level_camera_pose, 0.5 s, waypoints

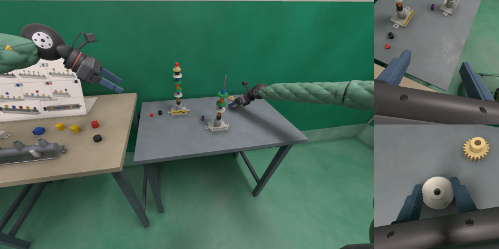R 312 519 849, -46 71 54, 76 0 65, 45. L -255 229 505, 65 71 28, 39 0 -92, 80. Camera 545, 0 64 77, 100 0 0
R578630462454571554576500565045 L436557376565571528539500408080

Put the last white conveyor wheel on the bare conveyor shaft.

R572605453454571553576500565036 L436557376565571527539500408080
